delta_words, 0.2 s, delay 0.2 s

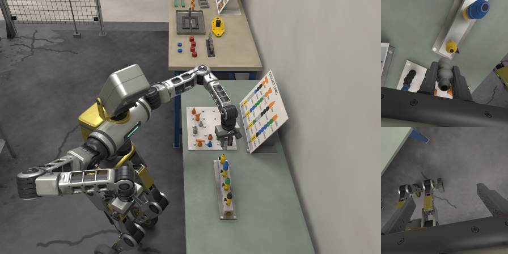R -177 1099 677, 0 100 0, -50 0 -86, 110. L 217 1265 1188, 0 100 0, -96 0 -29, 24. Base. Camera 2193, 2 70 72, 100 -3 0

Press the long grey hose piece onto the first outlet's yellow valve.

R right 0 L left 3 down 10 near 24 tipaway 0 close 24 B500500500
